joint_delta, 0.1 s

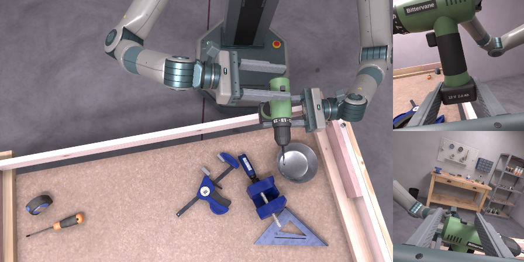R joints 58 37 -36 108 -63 58 -44, 580 -28 367, -1 99 -16, 99 3 14, 70. L joints 36 25 -33 103 -74 54 -52, 600 -33 193, 7 -100 -5, -100 -7 0, 62. Torso joints 626. Camera 909 -225 1050, -28 -2 -96, -3 100 -1

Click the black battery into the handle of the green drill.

R501501500501500500502500 L499500502501501499496490
